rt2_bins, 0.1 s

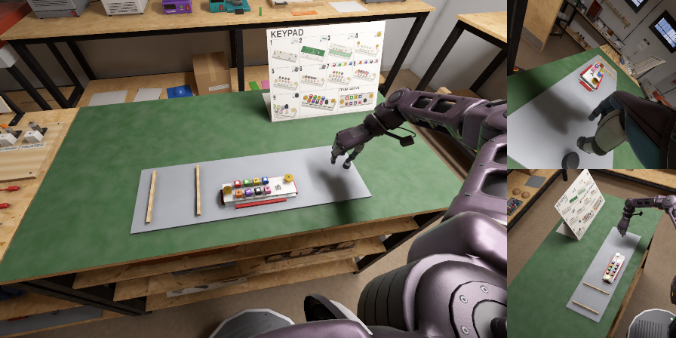R 405 -438 57, 1 6 -100, 26 96 6, 18, tips 13 18 104, 12 61 105, 5 36 62, -8 34 55, -18 33 50. Base. Head -24 52. Camera 119 -35 554, 57 -25 -78, -40 -92 0

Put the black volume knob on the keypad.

0 128 121 125 128 128 116 196 128 128 128 128 128 128 128 128 128 128 128 128 128 128 128 128 128 128 128 128
